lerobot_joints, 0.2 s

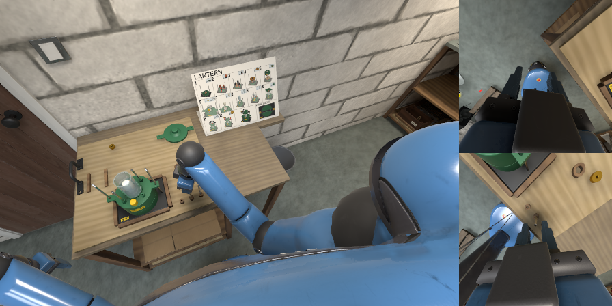R joints -28 9 114 7 -113 -28, 441 3 139, 11 18 -98, 86 -51 0, 26. L joints 45 -2 117 0 -111 -8, 327 462 82, 6 6 -100, 60 -80 -1, 54. Torso joints 721. Base. Camera 96 -26 815, 52 -20 -83, -36 -93 0
{"right_j1.pos": -28.0, "right_j2.pos": 9.4, "right_j3.pos": 114.0, "right_j4.pos": 6.6, "right_j5.pos": -112.8, "right_j6.pos": -27.9, "right_grip.pos": 28, "left_j1.pos": 44.8, "left_j2.pos": -1.6, "left_j3.pos": 117.1, "left_j4.pos": -0.2, "left_j5.pos": -110.5, "left_j6.pos": -7.8, "left_grip.pos": 57, "t1.pos": 721.3, "forward.pos": 0.0, "left.pos": 0.0, "turn_left.pos": 0.0}

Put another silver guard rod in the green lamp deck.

{"right_j1.pos": -28.0, "right_j2.pos": 8.1, "right_j3.pos": 112.4, "right_j4.pos": 6.5, "right_j5.pos": -110.1, "right_j6.pos": -28.2, "right_grip.pos": 28, "left_j1.pos": 44.8, "left_j2.pos": -1.6, "left_j3.pos": 117.1, "left_j4.pos": -0.2, "left_j5.pos": -110.5, "left_j6.pos": -7.8, "left_grip.pos": 57, "t1.pos": 721.3, "forward.pos": -0.2, "left.pos": -0.1, "turn_left.pos": 0.0}
